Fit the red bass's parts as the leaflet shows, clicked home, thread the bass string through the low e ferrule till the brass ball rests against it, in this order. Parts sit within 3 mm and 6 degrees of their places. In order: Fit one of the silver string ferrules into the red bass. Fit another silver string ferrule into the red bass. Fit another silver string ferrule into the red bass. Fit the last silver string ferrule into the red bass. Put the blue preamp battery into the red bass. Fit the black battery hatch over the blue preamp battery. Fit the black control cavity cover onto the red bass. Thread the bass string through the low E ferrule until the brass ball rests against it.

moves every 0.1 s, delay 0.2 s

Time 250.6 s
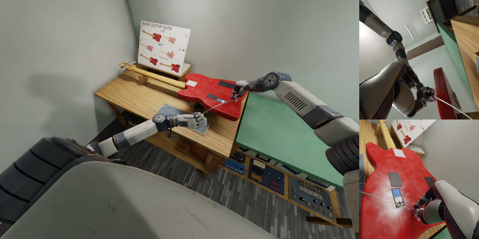C553 R579623379484598508468487594000t514537624i517553626m506544574r490540565l479539559e612575272 L532628349577508563437526573005t517468606i518439608m507456574r490460566l478461559e411623293 E526553

R499499497516491496500i499502499
R500499497516491495500
R499500497515492495500
R499500497512493497500t500501500
R500500498509495498500
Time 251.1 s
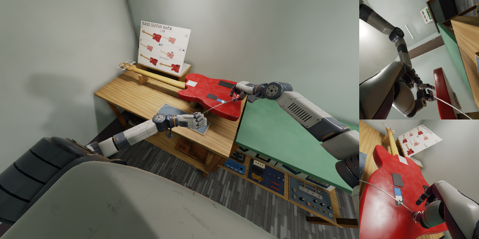C553 R579622378489594532454467582008t515531624i516563626m506544574r490540566l479539559e617581264 L532628349577508563437526573005t517468606i518439608m507456574r490460566l478461559e411623293 E526553

R500500499505497499500
hold
hold
hold
R498500500498501497500
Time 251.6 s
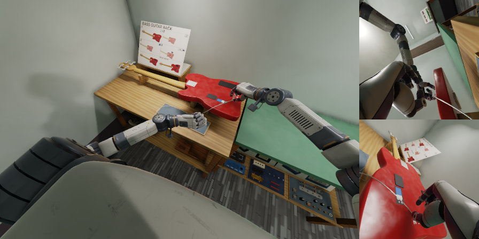C553 R578622378490591541448460575007t515532624i516563626m506544574r490540566l479539559e617584262 L532628349577508563437526573005t517468606i518439608m507456574r490460566l478461559e411623293 E526553

R496501500497501494500
R493501499495502491500e500480510
R492502499493502488500
R492501498491503486500
R492502498491503485500
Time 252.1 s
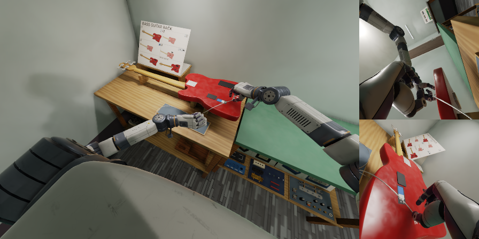C553 R577623377501594535446471579007t515532624i516563626m506544574r490540566l479539559e617577265 L532628349577508563437526573005t517468606i518439608m507456574r490460566l478461559e411623293 E526553

R492502499491503485500
R492502499492503486500
R494503499493503489500
R495503499495502492500
R496505498497501495500
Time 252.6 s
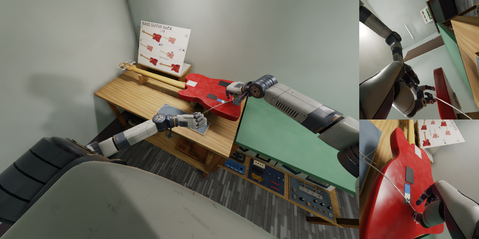C553 R574624376525595521446495584007t515532624i516563626m506544574r490540566l479539559e612570273 L532628349577508563437526573005t517468606i518439608m507456574r490460566l478461559e411623293 E526553

R497505499
R499505499
hold
hold
Rt500505500i500496500
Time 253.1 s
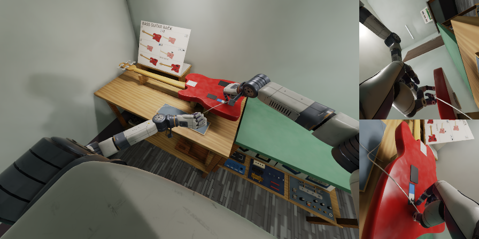C553 R573626376529594518447500585007t515532624i516563626m506544574r490540566l479539559e610570275 L532628349577508563437526573005t517468606i518439608m507456574r490460566l478461559e411623293 E526553

hold
Rt500505500i500495500
Rt500504500i500495500
Rt500504500i500495500
Rt500504500i501495500
Rt500505500i501495499
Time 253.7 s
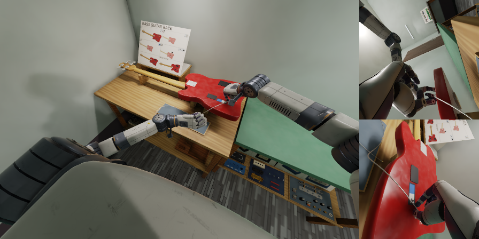C553 R573626376529594518447500585000t515538624i516557626m506544574r490540566l479539559e610570274 L532628349577508563437526573005t517468606i518439608m507456574r490460566l478461559e411623293 E526553

Rt500506500i501494499
Rt500507500i501494499
Ri501493498
Rt501505498i501494498
R500500500t501511496i502488496m500500498r500500498l500500499
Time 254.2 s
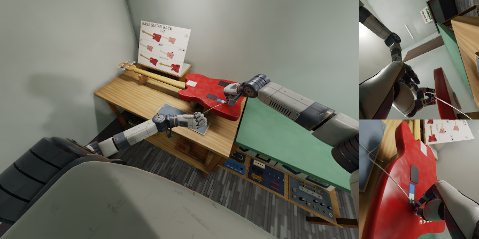C553 R573626376529594518447500585000t515542626i516554626m506544574r490540566l479539559e610570274 L532628349577508563437526573005t517468606i518439608m507456574r490460566l478461559e411623293 E526553

Rt501515494i502484494m500500497r500500497l500500497
Rt501515495m500500497l501500497
Ri503486495m500500497r500500497
Rm500500497r500500497l501501498
R501499500499501502500m500500497l500500498
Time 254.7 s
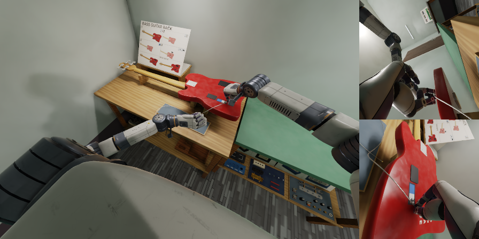C553 R573626375529594518447500585000t515543625i516552626m506544571r490540563l479539556e610570274 L532628349577508563437526573005t517468606i518439608m507456574r490460566l478461559e411623293 E526553

R501498501498502505500i501485494m500500497r500500497l500500498
R502496502497504509500t500513495i500487495m500500497l500500498
R503494502496506512500t500514495m500500497r500501497l500501498
R505493502495507515500m500500497l500501498
R506494503495508516500
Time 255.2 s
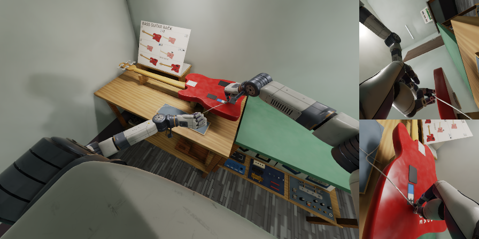C553 R573625376521597515450498587000t516542625i519552626m506544566r490540559l479540553e610571274 L532628349577508563437526573005t517468606i518439608m507456574r490460566l478461559e411623293 E526553

R507494504495508516500i501486494m500501498r499501499l500501499
R507495504495508516500t501515495l500501499
R507495503495508517500r500501499
R507496503495508517500r500501499
R507496504495508516500
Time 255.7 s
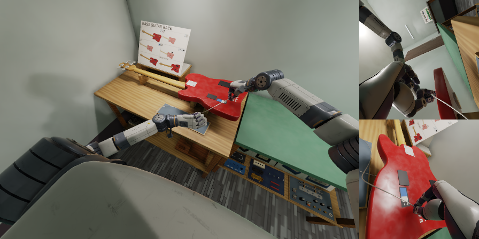C553 R575622377496600505463494593000t515543625i519552626m506545563r490542557l478542551e610573274 L532628349577508563437526573005t517468606i518439608m507456574r490460566l478461559e411623293 E526553

R508496504495507516500r500501499
R508497504495507516500
R508498503494508516500
R508499504494508516500
R508499504495508516500
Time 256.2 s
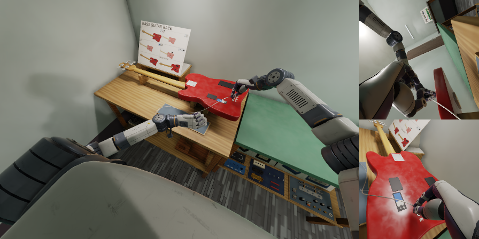C553 R578620378468595498478494597000t515543625i519552626m506545563r490543556l478542551e608577275 L532628349577508563437526573005t517468606i518439608m507456574r490460566l478461559e411623293 E526553

R508500504495508516500
R508501503495507515500
R507503503496505512500
R505504502498504508500
R502506501499503505500
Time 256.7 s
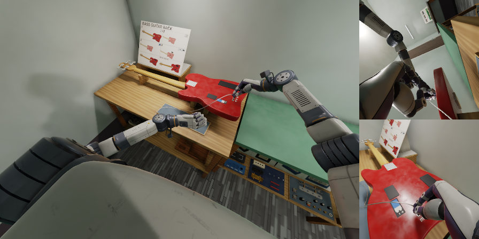C553 R581619380443582496491499600000t515543625i519552626m506545563r490543556l478542551e604579277 L532628349577508563437526573005t517468606i518439608m507456574r490460566l478461559e411623293 E526553

R502508500
R502508500
hold
hold
hold
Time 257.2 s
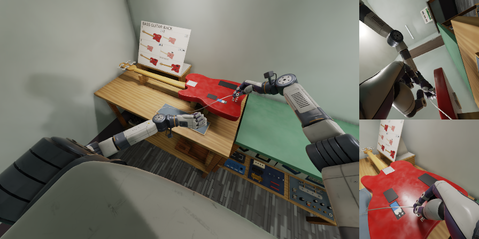C553 R581621381438578497495499600000t514543625i519551626m506545563r490543556l478542551e603581277 L532628349577508563437526573005t517468606i518439608m507456574r490460566l478461559e411623294 E526553

hold
hold
hold
hold
hold
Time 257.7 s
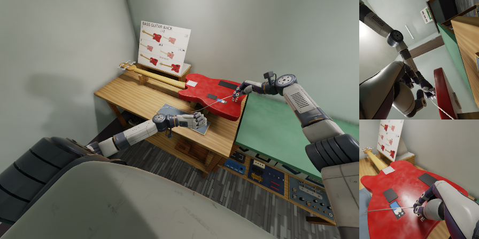C553 R581621381438578497495499600000t514543625i519551626m506545563r490543556l478542551e603581277 L532628349577508563437526573005t517468606i518439608m507456574r490460566l478461559e412623294 E526553

hold
hold
hold
hold
hold
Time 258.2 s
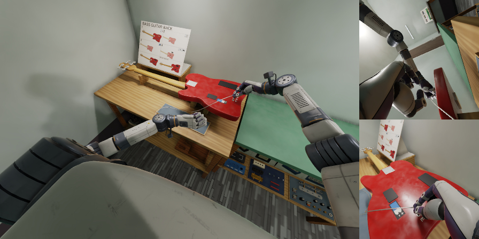C553 R581621381438578497495499600000t514543625i519551626m506545563r490543556l478542551e603581277 L532628349577508563437526573005t517468606i518439608m507456574r490460566l478461559e412623294 E526553

hold
hold
R501503499
R500504499
R500505498e504499498
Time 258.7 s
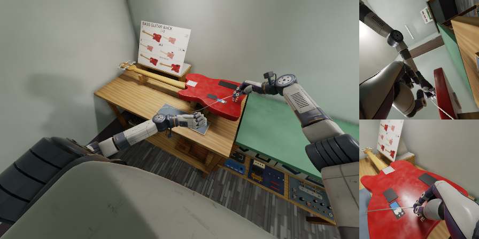C553 R581621381438578497495499600000t514543625i519551626m506545563r490543556l478542551e604581277 L532628349577508563437526573005t517468606i518439608m507456574r490460566l478461559e412623294 E526553

R499505498
R500504498
R499505498
R500505499
R500505499
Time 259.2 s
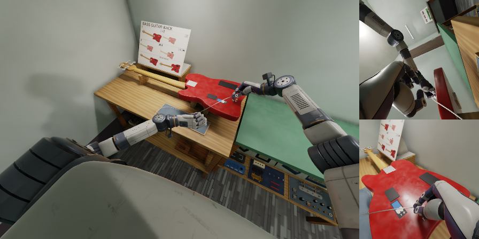C553 R580622380438578497495499600000t514543625i519551626m506545563r490543556l478542551e605581276 L532628349577508563437526573005t517468606i518439608m507456574r490460566l478461559e412623294 E526553

R501504499
hold
hold
hold
hold
R501502500500498496500
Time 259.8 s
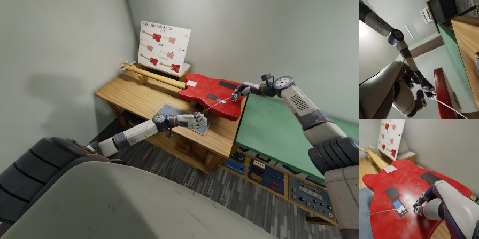C553 R579622379438578497495499600000t514543625i519551626m506545563r490543556l478542551e605581275 L532628349577508563437526573005t517468606i518439608m507456574r490460566l478461559e412623294 E526553

R500502500502496492500
R498501499503494488500
R498501498504493485500
R498500498505493483500
R497501498505492482500
R496501498505492482500
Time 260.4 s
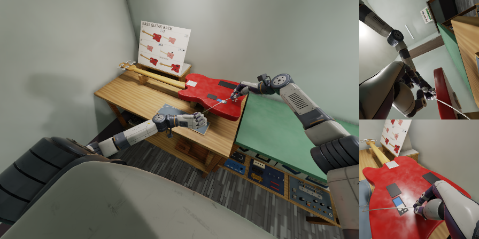C553 R578623379452588496486497599000t513543625i519551626m506545563r490543556l478542551e607579275 L532628349577508563437526573005t517468606i518439608m507456574r490460566l478461559e411623293 E526553

R495500499505492482500
R496501499505492483500
R496501499505491483500
R496502498505491483500
R495502498505492483500e503488501
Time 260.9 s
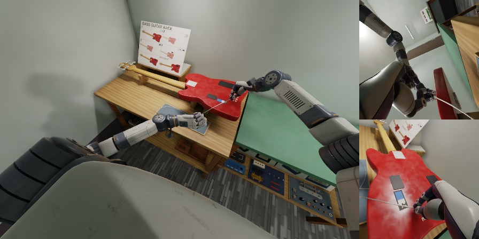C553 R577623378480598499472495596000t513543625i519551625m506545563r490543556l478542551e608575275 L532628349577508563437526573005t517468606i518439608m507456574r490460566l478461559e411623293 E526553

R495503498505492483500
R496502499505492484500
R496503499505492484500
R496503499504493486500
R497504499502495491500
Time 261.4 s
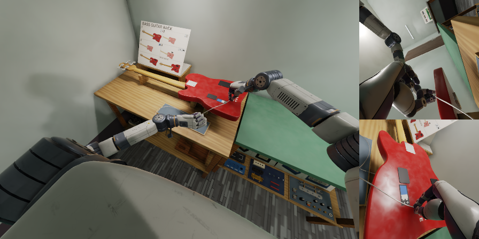C553 R576624377508599507457497590000t513543625i519551625m506545563r490543556l478542551e609570275 L532628349577508563437526573005t517468606i518439608m507456574r490460566l478461559e411623293 E526553

R500503500500497498500
R502503501498498503500
R502504501496499506500
R501503501497500505500
hold
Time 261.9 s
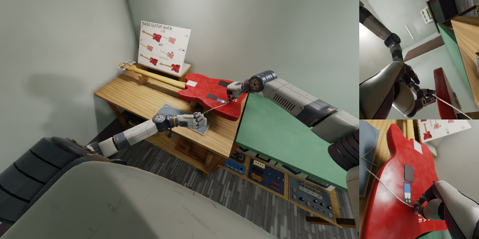C553 R575625377515598509451500587000t513543625i519551625m506545563r490543556l478542551e608571276 L532628349577508563437526573005t517468606i518439608m507456574r490460566l478461559e411623293 E526553

R501501500
hold
hold
Rt503512496i500488495m500500501r500500501
R500499501t503503498i499496498m500499505r500499504l501498502
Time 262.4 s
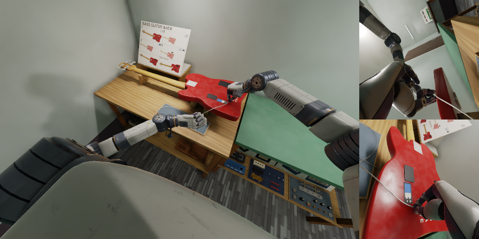C553 R575626377512599507451500587000t513543625i519551625m506545563r490543556l478542551e608571276 L532628349577508563437526573005t517468606i518439608m507456574r490460566l478461559e411623293 E526553

R501494501t502492499i498506500m500498508r500498508l501497505
R502489501500500501500t502489499i498511500m500500506r500499506l501498508
R507489503500502505500t502490499i496513500m500500506
R511492506501503509500t501494500i497508500m500500504r500500502l500500503
R514496508502503513500t500498500i498502500r500500502l500500501
R516498508502503514500m500500501
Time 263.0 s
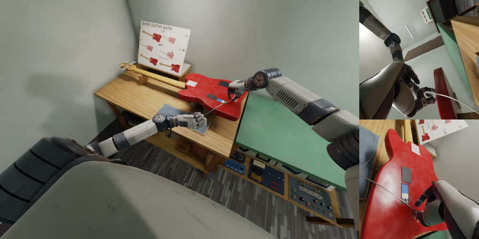C553 R577622378508599507453498588005t515532624i516561625m506544572r490541563l479539559e609571276 L532628349577508563437526573005t517468606i518439608m507456574r490460566l478461559e411623293 E526553

R514498507501503512500i500499500r500499502
R511499506501503510500
R505499504
hold
hold
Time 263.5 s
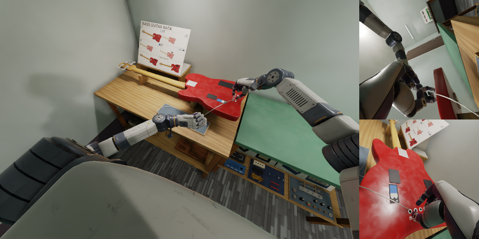C553 R583621381488599509459487590006t515531624i515562625m506544574r490540566l479539559e608575275 L532628349577508563437526573005t517468606i518439608m507456574r490460566l478461559e411623293 E526553

hold
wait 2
R498501499501499497500
R496502498502498493500
R493503496502497489500
R491503495503497486500e505489500
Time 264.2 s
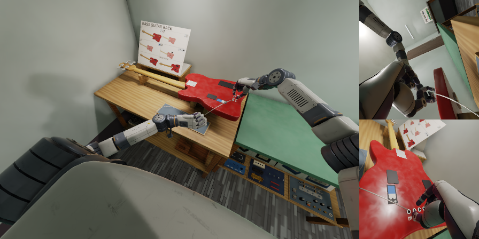C553 R582621381490599510458486590006t515531624i515562625m506544574r490540566l479539559e609575274 L532628349577508563437526573005t517468606i518439608m507456574r490460566l478461559e411623293 E526553

R490503495503497484500
R490504495504497483500
R490505495504496483500
R491505495503496484500
R492505496502497487500
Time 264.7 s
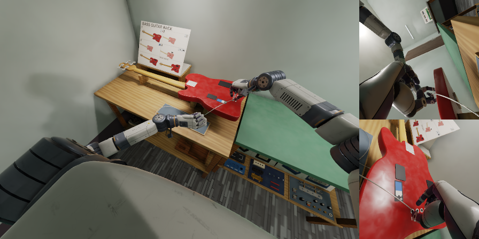C553 R579623379515598516451493587006t515531624i515562625m506544574r490540566l479539559e611570274 L532628349577508563437526573005t517468606i518439608m507456574r490460566l478461559e411623293 E526553

R493505497502498490500
R495506497501499494500
R497507498
R499505499
hold
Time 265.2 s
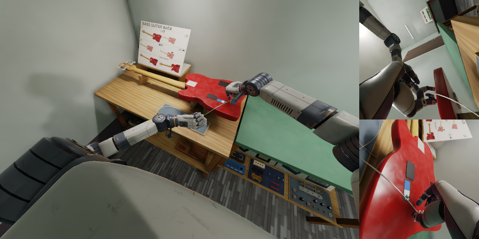C553 R576625378532593520447500585006t515531624i515562625m506544574r490540566l479539559e610569275 L532628349577508563437526573005t517468606i518439608m507456574r490460566l478461559e411623293 E526553

hold
Rt501505499i501495499m500500499r500500499l500500499
Rt501510497i501491497m500500497r500500497l500500498
Rt501512497i502489497l501500497
Rm500500497r500500497
Rm500500497r500500497l501501497
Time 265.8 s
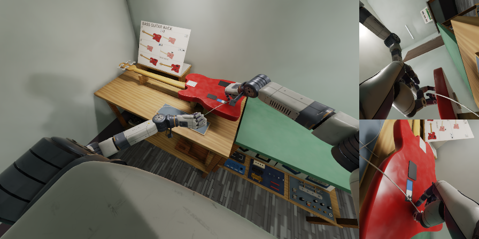C553 R576626377532593520447500585000t516538622i516555623m507544572r491540564l479539558e610569275 L532628349577508563437526573005t517468606i518439608m507456574r490460566l478461559e411623293 E526553

Rt500505498i500495498m500500497
Rt500506498m500500497r500500497l500500498
Ri501495498m500500497r499500497l500500498
Rm500500497l500500498
Rm500500497r500501498l500501498
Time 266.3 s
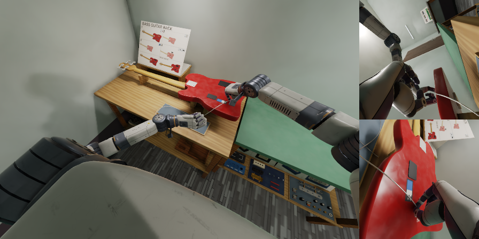C553 R576626377531593520447500585000t516541622i517553623m507544567r490540560l479539554e610569275 L532628349577508563437526573005t517468606i518439608m507456574r490460566l478461559e411623293 E526553

Rm500500497r500501498
Rm500501498l500501499
Rr500501499l500501499
hold
R500499500t500501500i500498500m500500502r500500501l500500501
R500498500t499495502i499504502m500498504r500499503l500499503
R500498500499500502500t499491502i498508502m500499509r500499507l500499505
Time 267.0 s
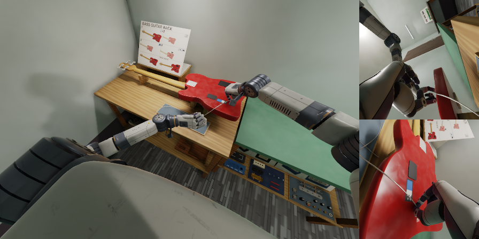C553 R576626377531593520447500585000t516541622i517553623m507545564r490541557l478541551e610569275 L532628349577508563437526573005t517468606i518439608m507456574r490460566l478461559e411623293 E526553

R501499500497500505500t499491502i498508502l500499504
R501500501495500508500t500494501i499505501m499500505r500500504
R501500501493500511500t500498500m499500502r500500502l500500502
R501500501492500512500m500500502r500500502
R501500501493500512500l500500502
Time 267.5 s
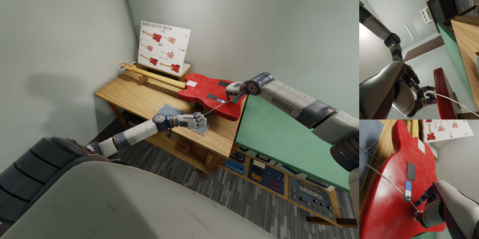C553 R576626377522597514447500585006t515532624i515562626m506543573r490540564l478540557e609570276 L532628349577508563437526573005t517468606i518439608m507456574r490460566l478461559e411623293 E526553

R501500501494500510500l501499502
R501501500495500507500
hold
hold
R500500500
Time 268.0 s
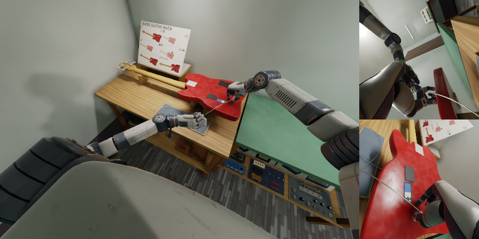C553 R576626377508600505447500585005t515532624i515562626m507543574r490540566l479539559e607572277 L532628349577508563437526573005t517468606i518439608m507456574r490460566l478461559e411623293 E526553

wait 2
Rt500503501i501494500
hold
R501500500t500504500i501494500
Rt500506500i501494500
Rt500506500i501494500
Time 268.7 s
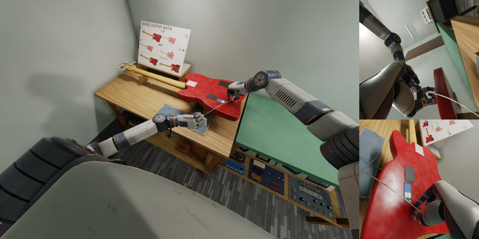C553 R576626377508600505447500585000t515535625i516556626m507543574r490540566l479539559e607572277 L532628349577508563437526573005t517468606i518439608m507456574r490460566l478461559e411623293 E526553

R500500500t500505500
Rt500506500i501494498
Rt500507499
Rt500507499
Rt500505499i500498499
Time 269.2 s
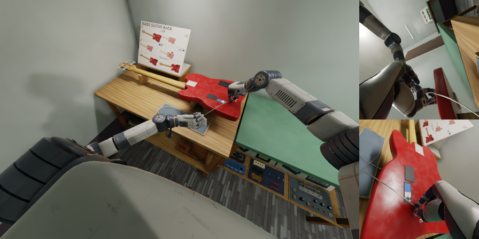C553 R576626377508600505447500585000t515540626i517552626m507543574r490540566l479539559e607572277 L532628349577508563437526573005t517468606i518439608m507456574r490460566l478461559e411623293 E526553

Rt500507497i500495498
Rt501512495i501489496m500500497r500500498l500500498
Rt502515494i503485495r500500497
Rm500500497l501500497
Rm500500497r500500497
Rm500500497r500500497l501501497
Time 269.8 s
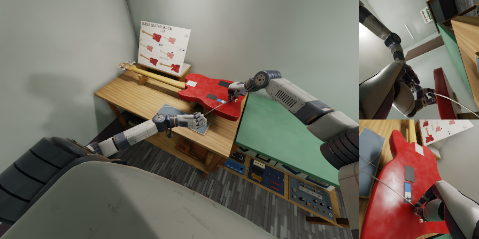C553 R576626377508600505447500585000t515542625i518552626m507543572r490540564l479539558e607572277 L532628349577508563437526573005t517468606i518439608m507456574r490460566l478461559e411623293 E526553

Rm500500497
Rm500500497r500500497l500500498
Rm500500497l500500498
Rm500500497r499501497l500500498
Rm500500497l500501498
